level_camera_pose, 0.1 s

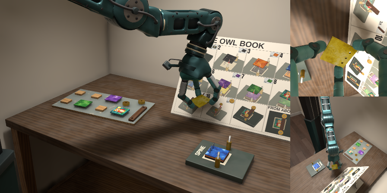R 179 375 873, 26 95 16, 83 -30 47, 54, tips 0 -33 151, 32 18 152, -32 18 152. Base. Camera 1330, 1 39 92, 100 -2 0
R545594468526595516583470547054t500500500i500500500m500500500 B500500500

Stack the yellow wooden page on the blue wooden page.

R546594465525596516574471561039t500501499i493496498m506496498
